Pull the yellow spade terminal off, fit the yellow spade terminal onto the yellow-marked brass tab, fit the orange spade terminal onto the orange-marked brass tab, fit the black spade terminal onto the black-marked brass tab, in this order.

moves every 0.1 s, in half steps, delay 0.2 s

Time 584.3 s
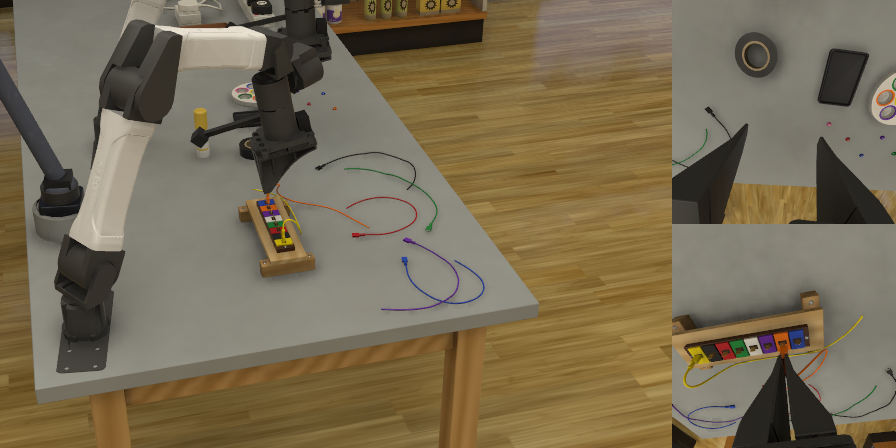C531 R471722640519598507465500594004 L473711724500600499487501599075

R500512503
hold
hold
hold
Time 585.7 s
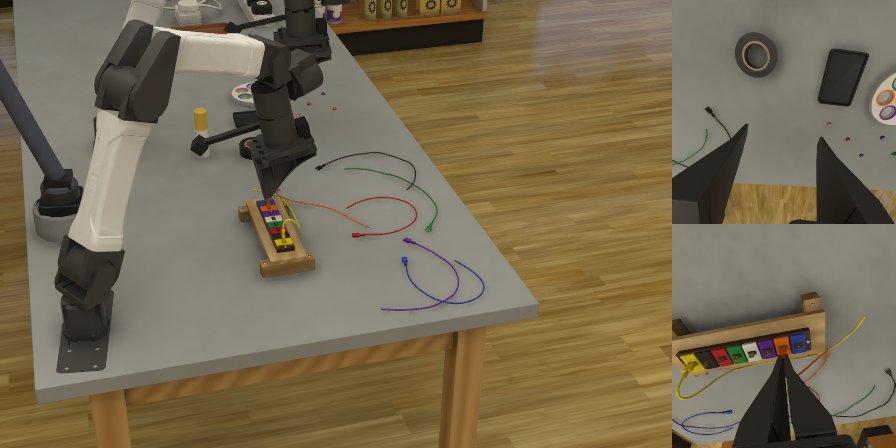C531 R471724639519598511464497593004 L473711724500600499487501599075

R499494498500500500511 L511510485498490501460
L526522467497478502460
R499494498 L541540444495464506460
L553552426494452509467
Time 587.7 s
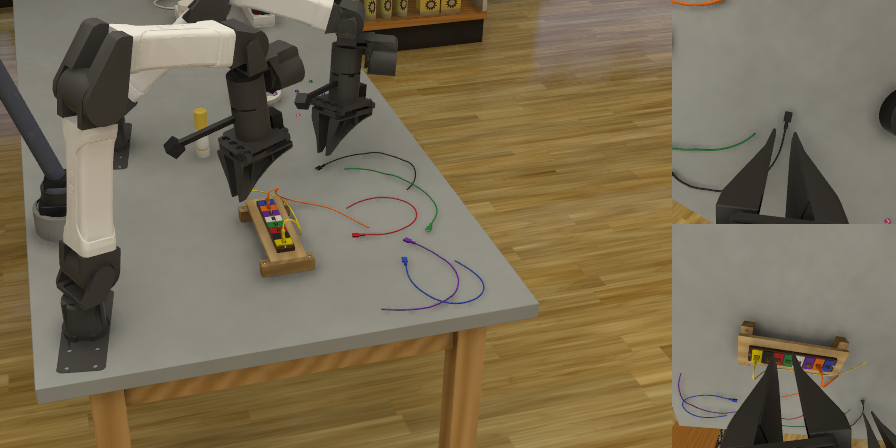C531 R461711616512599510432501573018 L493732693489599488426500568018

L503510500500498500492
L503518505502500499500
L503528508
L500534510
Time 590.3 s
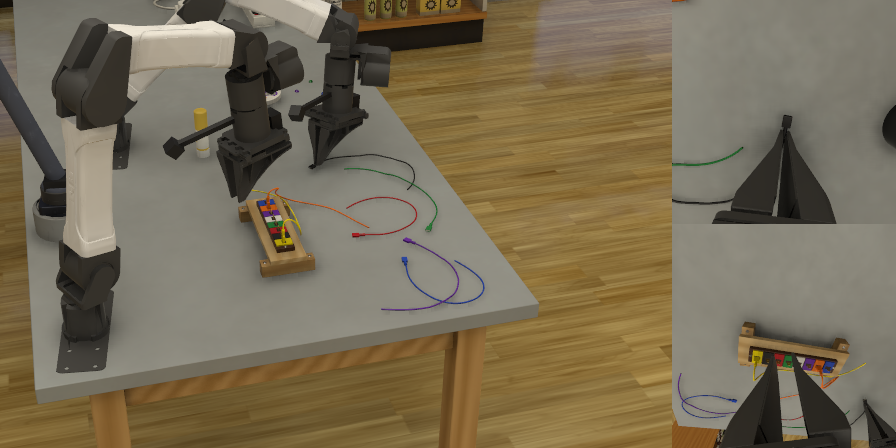C531 R461711616512599510431501573018 L487737690490599488425500567004

L414492441497496500500
L415494435
L416496430498496501500
L419498427
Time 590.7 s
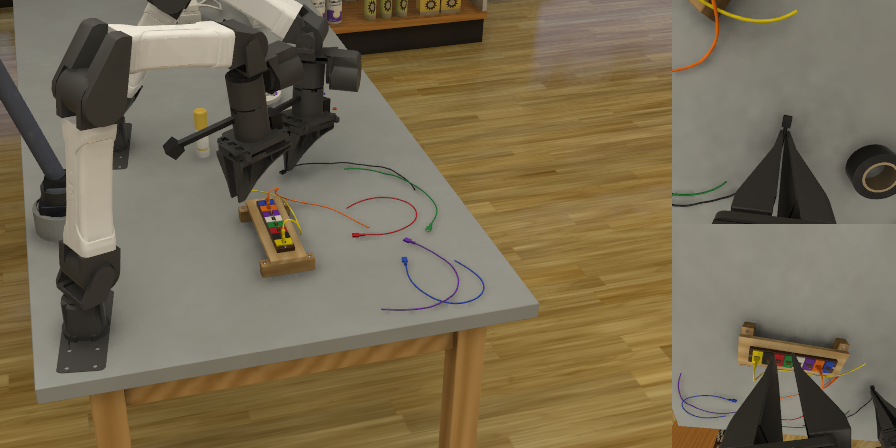C531 R461711616512599510431501573018 L473736681490599487425501566004

L421498423498496501500
L426498420
L433500415498496501500
L436502410498496501500
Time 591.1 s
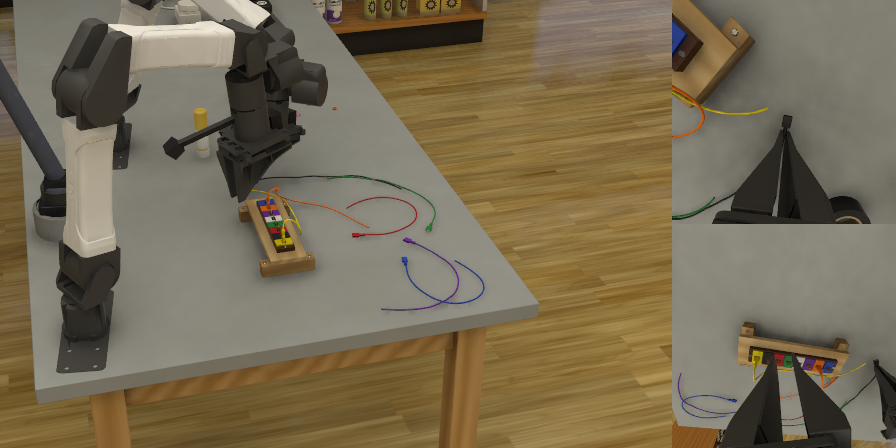C531 R461711616512599510431501573018 L459736667490599487424501564004

L439502411498496501500
L450500425
L462500443
L477500467
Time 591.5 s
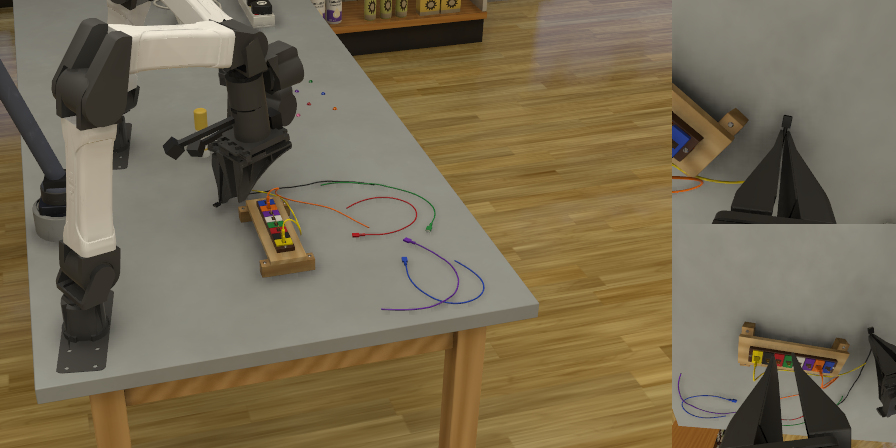C531 R461711616512599510431501573018 L448736652490599486423501563004

L488500484498498501500
hold
hold
L502504499
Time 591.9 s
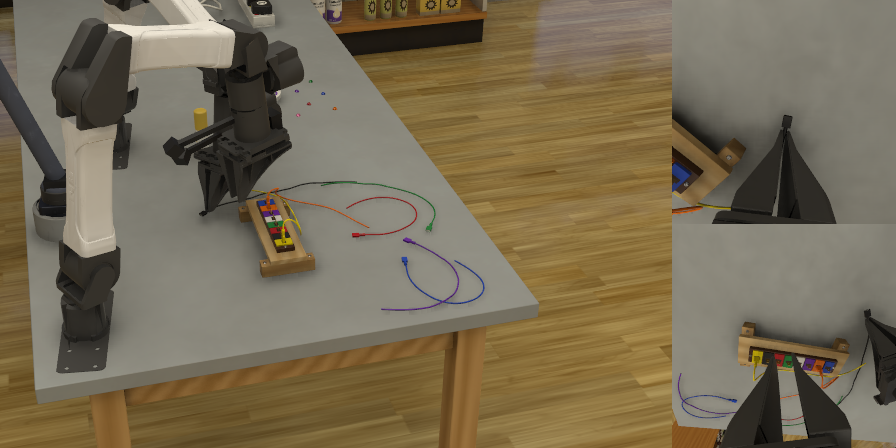C531 R461711616512599510431501573018 L444736648490598486422501563004

L502510499500498500500
L500516497
L499520498
L500516500
L502512499
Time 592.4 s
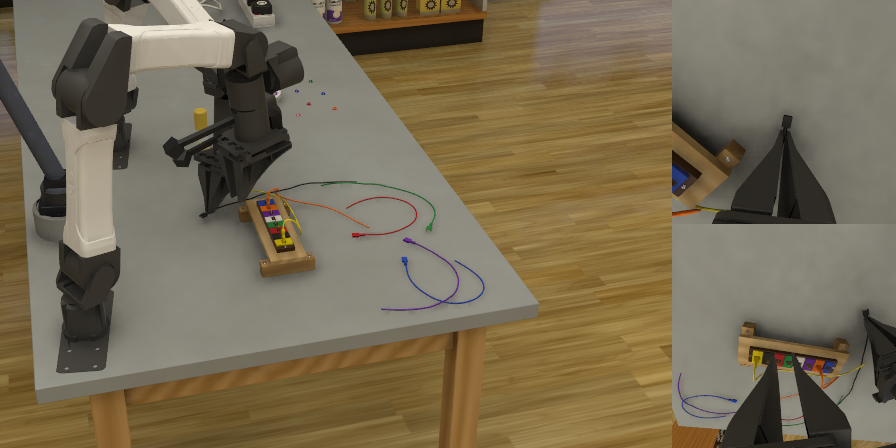C531 R461711616512599510431501573018 L444739648490598486422501563004

hold
hold
L502508499500500500512
hold
hold
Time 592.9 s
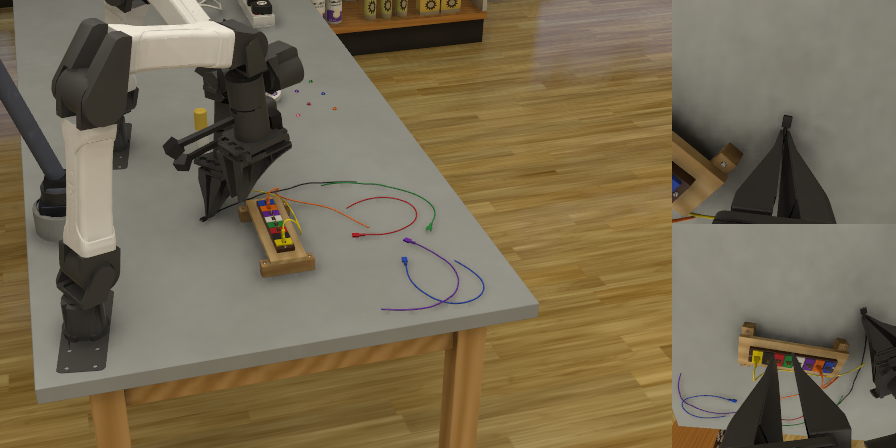C531 R461711616512599510431501573018 L445739647491598485422502563016

hold
L495502506502500503508
L495490506
L496476518507504503500
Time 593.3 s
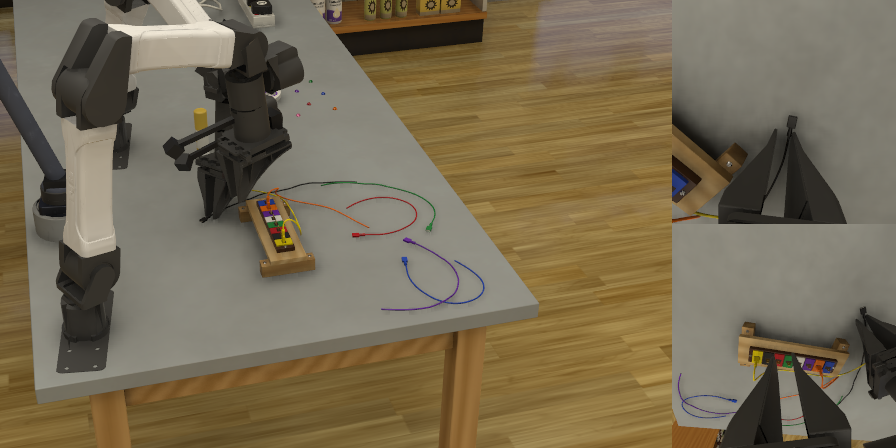C531 R461711616512599510431501573018 L446739647491598484422503562024

L512460531508512497500
L533450550509522489500
L552450573510530483500
L566454586512536479500
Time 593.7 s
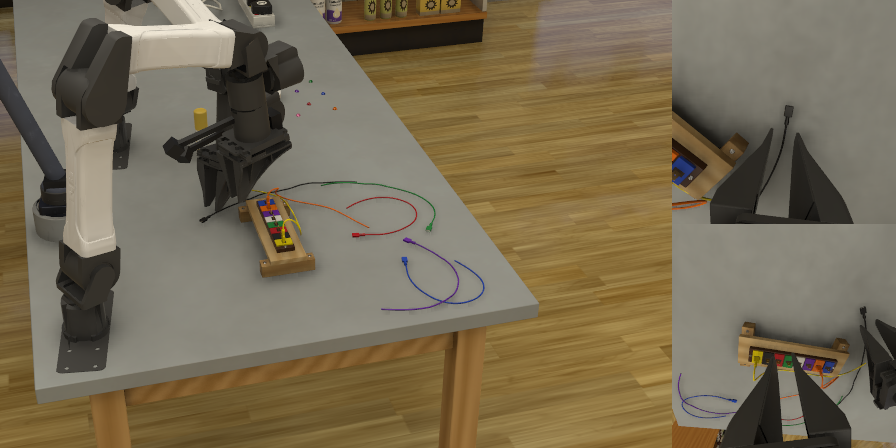C531 R461711616512599510431501573018 L448733651492599489426502567024

L576462586515538480500
L589474577514540478500
L606490562514542478500
L617504552513542476500
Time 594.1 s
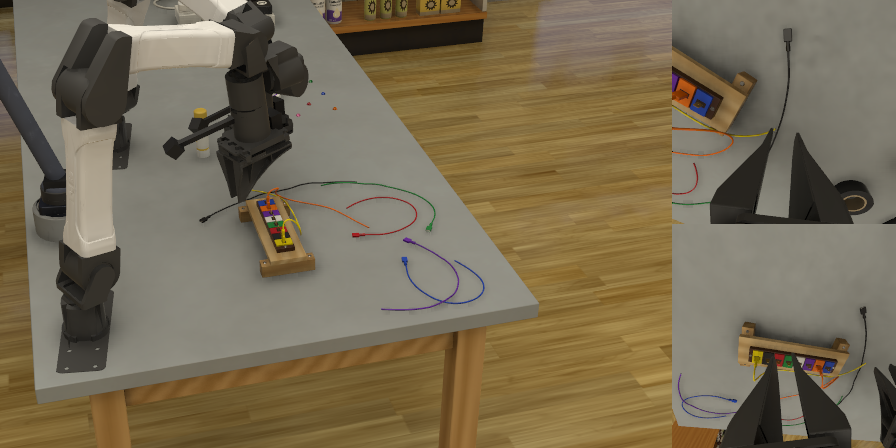C531 R461711616512599510431501573018 L462726666504600497444505583024

L623512545514540475500
L624524537514540475500
L621536529515540477500
L605542521512536479500
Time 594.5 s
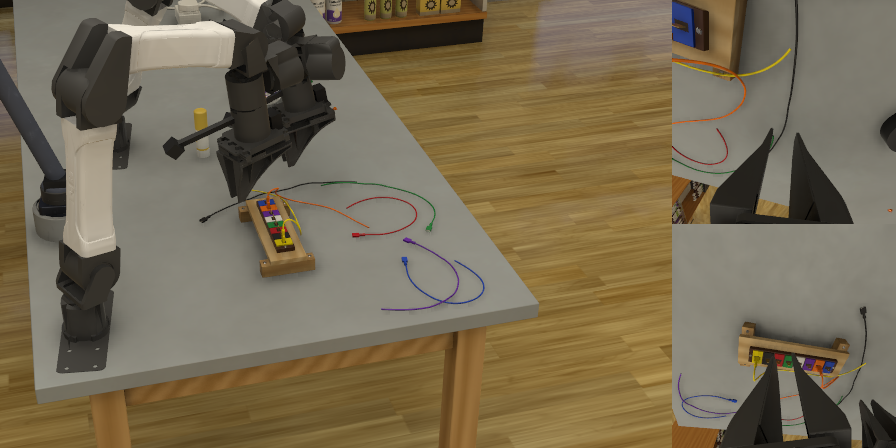C531 R461711616512599510431501573018 L484728674519598502468504595024

L582536515510528483500
L554526511506520488500
L529514506
hold
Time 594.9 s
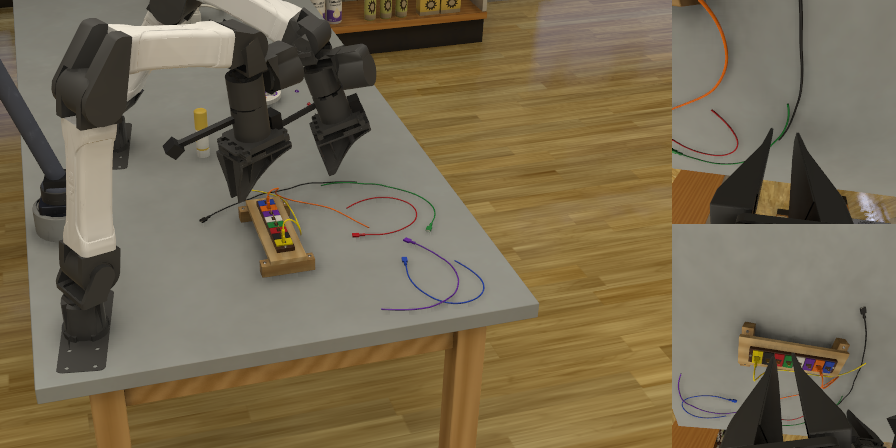C531 R461711616512599510431501573018 L500735677531595503488501599024

hold
hold
L503508505
L501516509503500500500
L501524512
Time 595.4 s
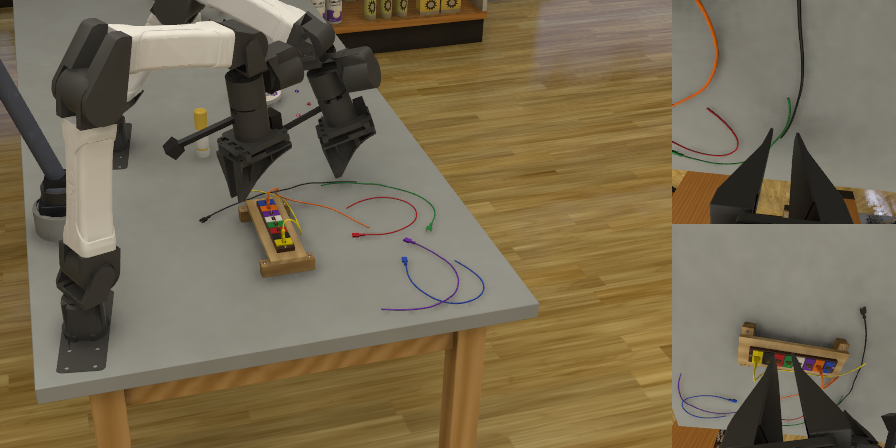C531 R461711616512599510431501573018 L501735678531595503488500599024

L500526510
L501524509
L502518506
L502510503
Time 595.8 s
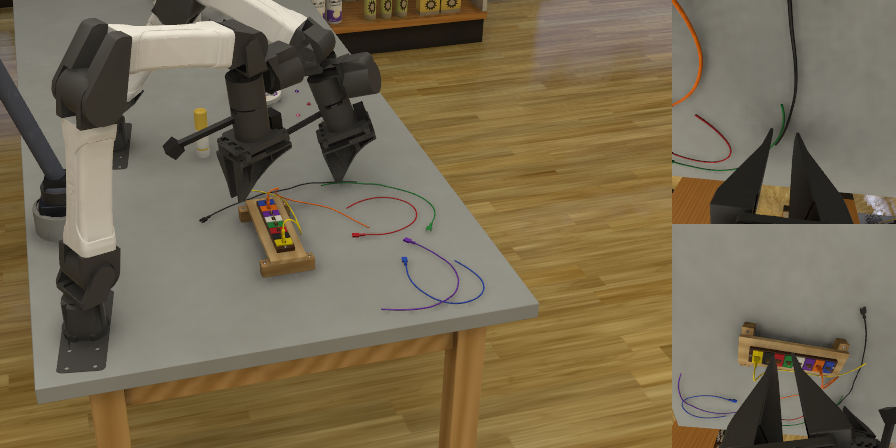C531 R461711616512599510431501573018 L501739679531595504488500599024

hold
hold
L501506502500500500500
hold
L503508500
L503510500
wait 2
L505508504
L506506508498502501500
L512506516498506501500
L519506526500508500500
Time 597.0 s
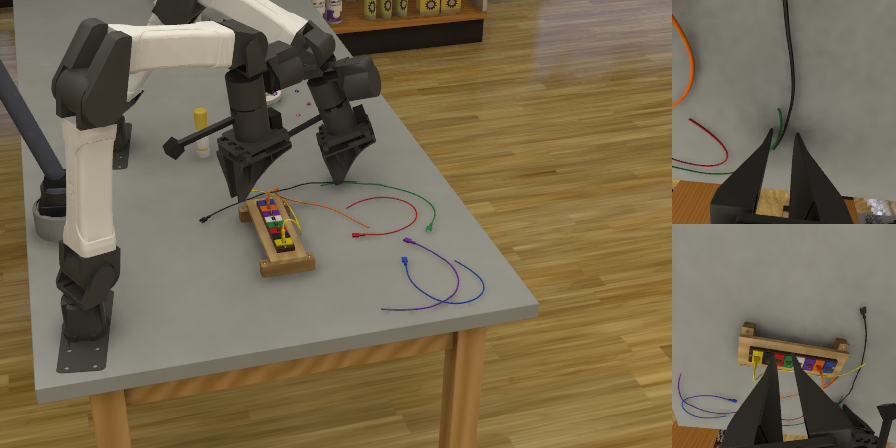C531 R461711616512599510431501573018 L501740679530595504488500599024

L525506539503510498500
L532508548507510495500
L539508558513512494500
L544508565516512491500
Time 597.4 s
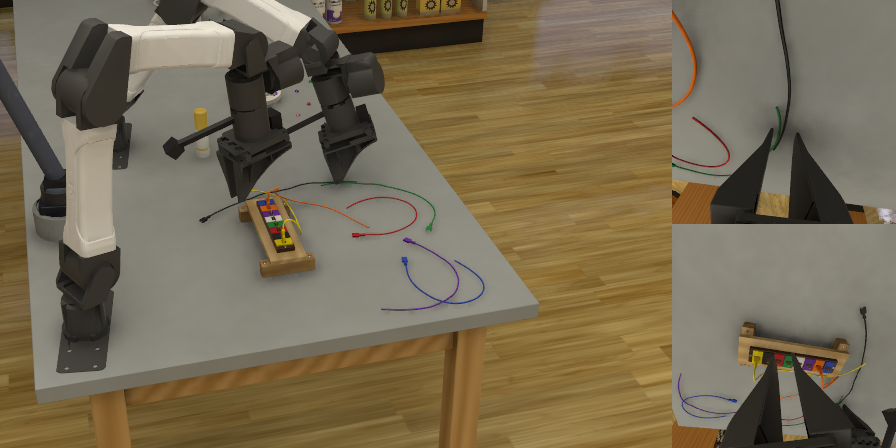C531 R461711616512599510431501573018 L501740681526596495493507600023

L550508570518512487500
L552508573520510486500
L557508577523510484500
L557504577524510483500
